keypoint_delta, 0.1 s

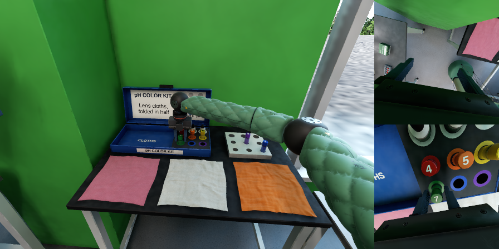R -32 518 750, 0 100 -1, 100 0 -7, 37. L -631 233 477, 0 100 0, 100 0 -7, 110. Base. Camera 1393, 0 50 87, 100 0 0

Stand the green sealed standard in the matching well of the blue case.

R500500500495500500504500500 L500500500 B500500500
